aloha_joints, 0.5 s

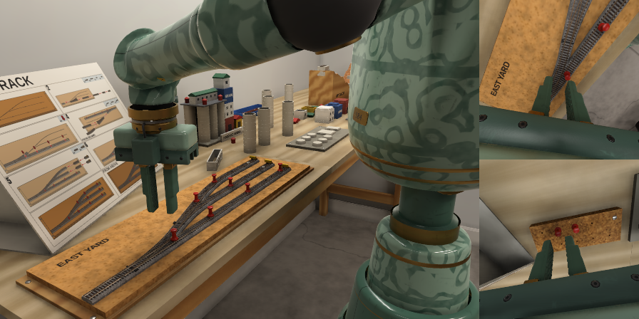R joints 65 45 -72 60 -134 93 24, 537 -401 56, 0 1 -100, -62 -79 0, 20. L joints 75 21 -93 79 -133 93 -78, 496 101 68, 0 0 -100, -94 33 0, 21. Torso joints 425. Base. Camera 434 662 318, -10 -94 -31, -99 11 -3
[1.313, 0.373, -1.615, 1.375, -2.320, 1.617, -1.357, 0.19, 1.135, 0.781, -1.256, 1.049, -2.330, 1.624, 0.420, 0.18, 0.425, 0.000, 0.000, 0.000]

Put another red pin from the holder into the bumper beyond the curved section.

[1.313, 0.373, -1.615, 1.374, -2.319, 1.617, -1.358, 0.19, 1.116, 0.740, -1.249, 0.969, -2.329, 1.579, 0.422, 0.18, 0.425, 0.000, 0.000, 0.000]
